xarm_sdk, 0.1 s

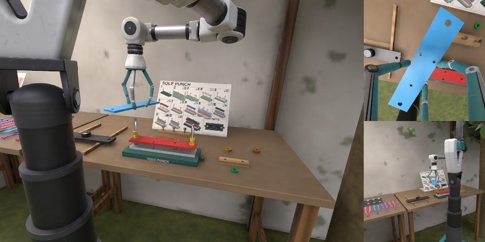R 340 -209 188, 0 0 -100, -71 -70 0, 70, tips 0 -44 199, 32 21 199, -35 22 199. Base. Camera -440 -191 351, 92 -26 -29, -26 -97 4
arm.set_servo_cartesian([340.5, -208.6, 188.1, -179.9, 0.2, -45.6])
arm.set_gripper_position(340)
arm.move_thumb(0.0, -43.7, 199.3)
arm.move_index(32.4, 21.4, 199.1)
arm.move_middle(-35.1, 22.0, 198.9)
base.move(0.0, 0.0, 0.0)

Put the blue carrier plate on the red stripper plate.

arm.set_servo_cartesian([340.4, -207.4, 189.4, -179.9, 0.2, -45.6])
arm.set_gripper_position(264)
arm.move_thumb(0.0, -24.6, 196.3)
arm.move_index(31.1, 7.8, 197.4)
arm.move_middle(-35.8, 11.0, 198.0)
base.move(-16.1, -7.2, -6.2)
